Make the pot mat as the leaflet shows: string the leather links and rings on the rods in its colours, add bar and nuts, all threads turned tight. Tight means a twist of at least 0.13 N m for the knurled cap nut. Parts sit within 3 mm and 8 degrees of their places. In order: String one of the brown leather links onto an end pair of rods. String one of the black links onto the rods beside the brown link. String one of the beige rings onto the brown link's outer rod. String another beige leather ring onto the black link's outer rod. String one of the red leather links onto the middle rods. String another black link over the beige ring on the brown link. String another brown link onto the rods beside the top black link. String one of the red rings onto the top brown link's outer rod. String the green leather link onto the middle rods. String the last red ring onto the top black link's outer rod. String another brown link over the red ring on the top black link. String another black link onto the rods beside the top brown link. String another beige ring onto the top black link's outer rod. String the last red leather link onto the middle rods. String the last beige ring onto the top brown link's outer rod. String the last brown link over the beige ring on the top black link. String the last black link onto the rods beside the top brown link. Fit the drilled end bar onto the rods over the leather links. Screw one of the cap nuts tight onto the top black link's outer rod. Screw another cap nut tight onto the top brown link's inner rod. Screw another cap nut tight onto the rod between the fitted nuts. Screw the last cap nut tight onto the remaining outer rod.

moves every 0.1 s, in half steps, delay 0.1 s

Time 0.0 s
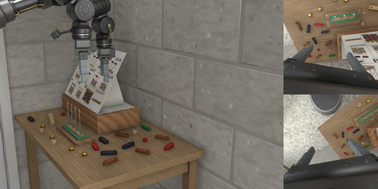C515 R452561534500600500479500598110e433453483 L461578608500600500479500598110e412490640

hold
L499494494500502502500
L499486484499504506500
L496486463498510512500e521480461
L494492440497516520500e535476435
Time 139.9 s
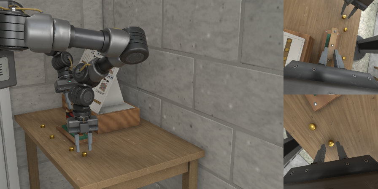C515 R444640561500600500595500530034e492537542 L425613614526588460416500446019e355514647

R500520500500500500475 L498504500500502500512
R500508500
hold
R500500500
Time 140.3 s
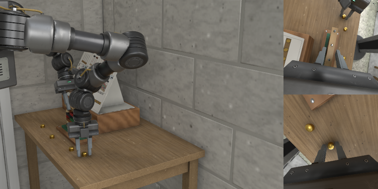C515 R444643561500600500595500530020e492539542 L425613614525588460415500447031e355515647

hold
hold
R500496500 L500496500
R500482502500496500500 L498482502
R499464506500488500500 L492466501502496500500
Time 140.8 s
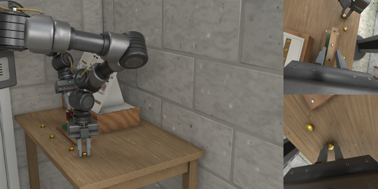C515 R444642561500600500595500530020e492538542 L425613614525588460415500447031e355514647

R495442519500464500500 L473456504504480503500
R490430533500440500500e490436537 L452460506505460505503
R488430547498424500500 L443478511507438507500
R487440555498418500500 L445498511509424510500
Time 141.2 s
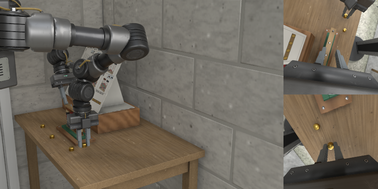C515 R443633564500600501586500551020e491530545 L421606614529590466423500436031e349508650

R491448555500418500500 L452514508506418511500
R493452552500418500500 L459520505506418513500
R494450548500416500500e480448531 L463524504504416515500e522498488
R492450545500416500500e479448527 L463524504502416514500
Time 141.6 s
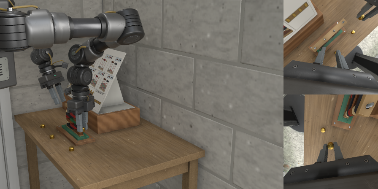C515 R441620576500600500537500593020e486517555 L409608616534594491476500403034e345508652

R488452547500416500500e477452527 L465524504502418514500
R485454552500416500500e473454530 L467526502500418514500
R484456558500418500500 L471528501496418513500
R481460562500420500500 L469532501494416513500
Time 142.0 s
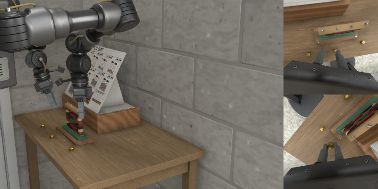C515 R438610587500600500478500598020e481507560 L402613617525596509533500406034e353510648

R479470563500428500500 L469532501492416513500
R479480561500438500500 L470532499490416512500
R485500542500460500500 L470532499490416510500
R492512525502478500500 L465532500488416508500e497532504
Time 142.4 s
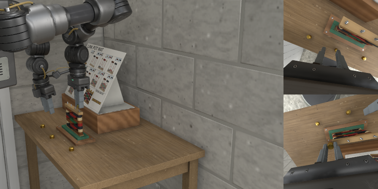C515 R434605599500600500436501577020e474503567 L396619617510599512580499440034e357517646

R499512508502492500500 L462532500487418506500
L459532501487418504500
L460536499487422502500
R498500500 L463538502488428500500
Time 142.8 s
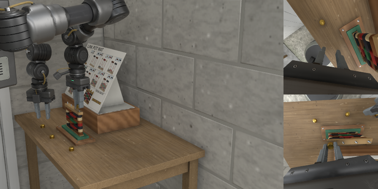C515 R434607601500600500431500573020e473505568 L389626617500600506600500494034e351525649

L475536502490444498500
L487528502494464499500
L496516499498482500500
hold
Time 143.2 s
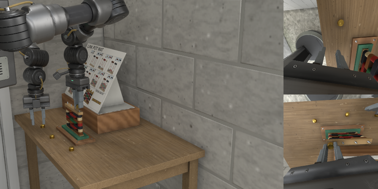C515 R433607601500600500431500573020e473505568 L384633617500600500596500529034e346532651

R500500498500498500500
hold
hold
R500502500
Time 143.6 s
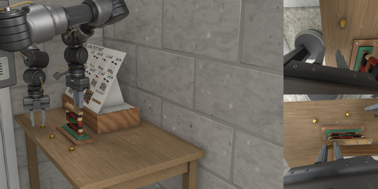C515 R433607600500600500431500572020e473505568 L384633617500600500595500530034e346532651

R502508500
R502516500
R500520500
R500514500
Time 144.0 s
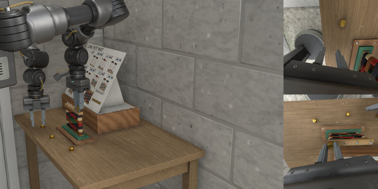C515 R434609601500600500431500572020e473507568 L384633617500600500595500530034e346532651

hold
hold
R500502498500546500500
R500502500500592500500
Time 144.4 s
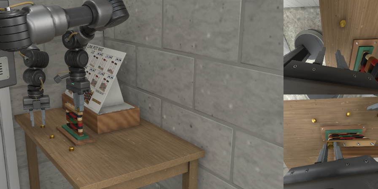C515 R434610601500600500432500573020e474508568 L384633617500600500595500530034e346532651

R500502500500618500500
R500502500500620500500e505516497
R500502500500620500500
R500502500500618500500
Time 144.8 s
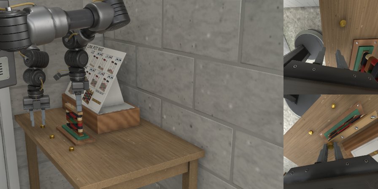C515 R434610601500600500495500600020e475511568 L384633617500600501595500530034e346532651

R500502500500620500500
R500502500500620500500
R500502500500618500500
R500502500500620500500e505514497
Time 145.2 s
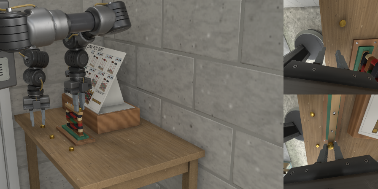C515 R434610600500600500577500563020e476516566 L384633617500600501595500530034e346532652

R500502500500618500500e500498500
R500502500500618500500e498492502
R500502500500620500500
R500502500500620500500
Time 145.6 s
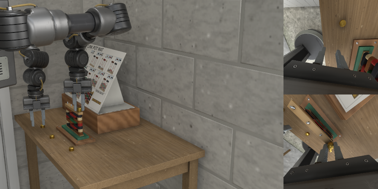C515 R434610600500600500599500486020e476516566 L384633617500600500595500530034e346532651

R500502500500618500500e498498500
R502502500500616500500e498490502
R500502500500618498500
R500502500500618500500e500508500 Le500502500
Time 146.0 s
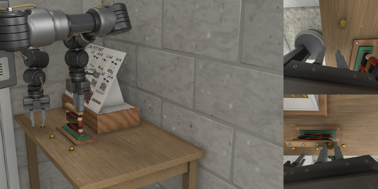C515 R434610601500600500557500418020e476516566 L384633617500600501595500530034e346532651

R502502500500620500500e498496502 Le502494500
R502502500500618500500
R500502500500618500500e500508498
R500502498500618500500e500496500
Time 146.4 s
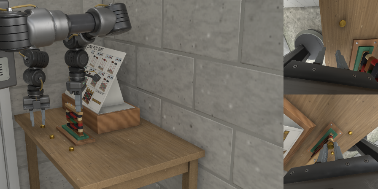C515 R434610601500600500487500401020e476516566 L384633617500600501595500530034e346531651

R502502498500618500500e498490502
R502502498500620500500
R500502498500618500500e502510498 Le500500500
R500502498500602500510e498496502
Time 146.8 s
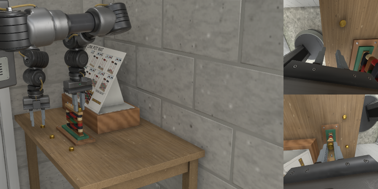C515 R434610601500600500412500452020e477516566 L384633617500600500595500530034e346531651

R500502498500522500500
R500502498498436500500e495478505
R500500500500384500500
R500498502500372500500
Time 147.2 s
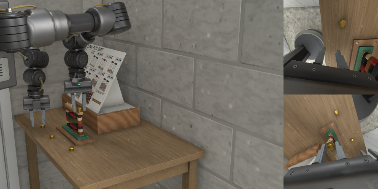C515 R434611600500600500413500451030e475513567 L384633617500600500595500530034e346531651

R498500500500370502500e493478505
R500500500500372500500
R500498500500372500500
R500498500500374500500
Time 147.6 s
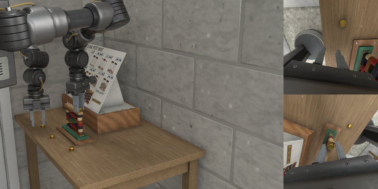C515 R434611601500600500485500401030e474509568 L384633617500600500595500530034e346531651

R500496500500374500500e489474506
R500496500500374500500
R500496500500370500500
R500496500500372500500e489476504
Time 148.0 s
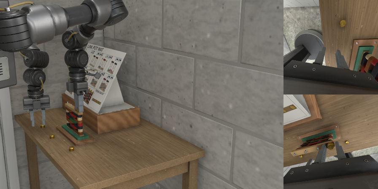C515 R434610601500600500568500426030e472504569 L384633617500600500595500530034e346531651

R500498500500374500500
R500498500500374500500
R500498500500374502500e502498498
R500498500500372502500
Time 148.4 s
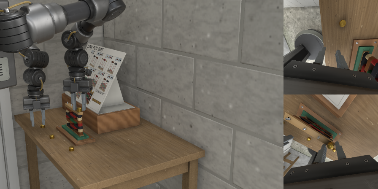C515 R434610601500600500600500495030e470501570 L384633617500600500595500530034e346531651

R500500498500372500500e504506499
R500500500500372500500
R500500500500372500500
R500500500500372500500e502500498
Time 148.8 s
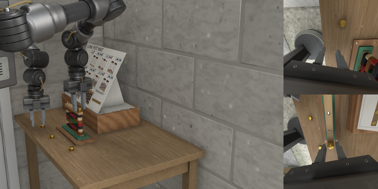C515 R434610600500600500566500575030e470501570 L384633617500600500595500530034e346531651

R500498500500372500500
R500500498500372502500
R500500500500374502500
R500500500500382500500
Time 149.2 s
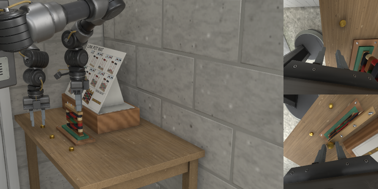C515 R434610600500600500472500596030e469499570 L384633617500600500595500530034e346531651

R498498500500422500500
R498500500500468500500
R500500500
hold
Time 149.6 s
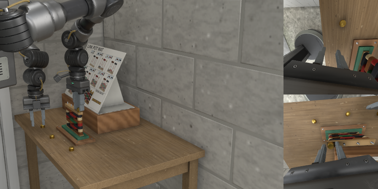C515 R434610601500600500432500573030e468498571 L384633617500600500595500530034e346531651

hold
R500500500500550500479
R500500500500600500500
R500500500500626500500
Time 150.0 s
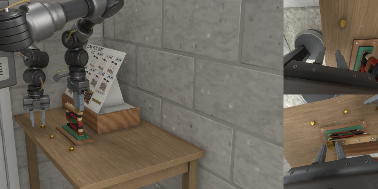C515 R434610601500600500459500591029e469500570 L384633617500600500595500530034e346531651

R500500500500628500500e509516495
R500500500500626500500
R500500500500626500500
R500500500500626500500
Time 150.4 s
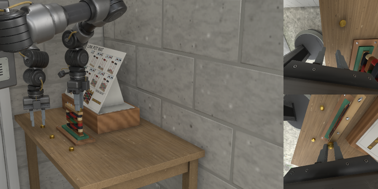C515 R434610601500600500546500589019e472504569 L384633617500600500595500530034e346531651

R500500500500628500500
R500500500500630500500e509518495
R500500500500630498500
R500500500500626498500
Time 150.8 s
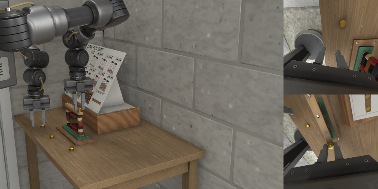C515 R434610601500600500598500520019e474508568 L384633617500600500595500530034e346531651

R500500500500628500500
R500500500500628500500e507518495
R500500500500628500500
R498500500500626500500
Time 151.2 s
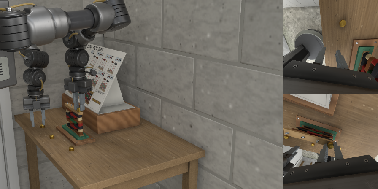C515 R434610601500600500577500436019e475512567 L384633617500600500595500530034e346531651

R500502500500626500500
R500502498500626500500e507516495
R500502500500626500500e502508498
R500502500500630500500e498494502
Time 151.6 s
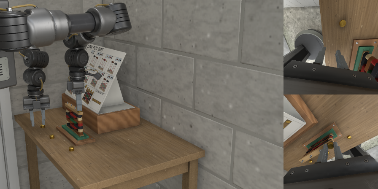C515 R434610601500600500499500400019e477515566 L384633617500600500595500530034e346531651

R500502500500630500500
R500502500500626500500
R500502500500628500500e498496502
R500502500500628500500
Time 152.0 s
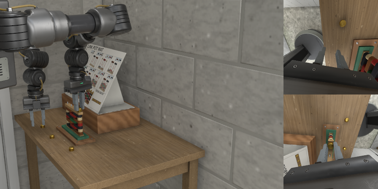C515 R434610601500600500421500439019e476516566 L384633617500600501595500530034e346531651

R500502498500612500510e502500498
R500502498500528500500
R500502500500436500500
R498500500500384500500e495478505
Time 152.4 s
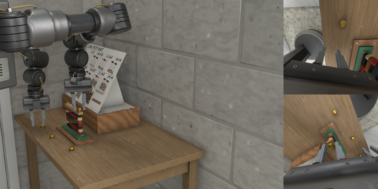C515 R434610601500600500405500470029e476515566 L384633617500600500595500530034e346531651

R500498500500372500500
R498498500500372500500
R498500500500372500500
R500498500500374500500e489478506
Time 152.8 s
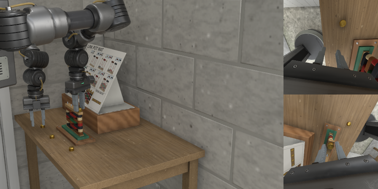C515 R433610601500600500473500404029e475511567 L384633617500600500595500530034e346531651

R502500500500372500500
R500500500500372500500
R500498500500372500500e491480507
R500500500500372500500
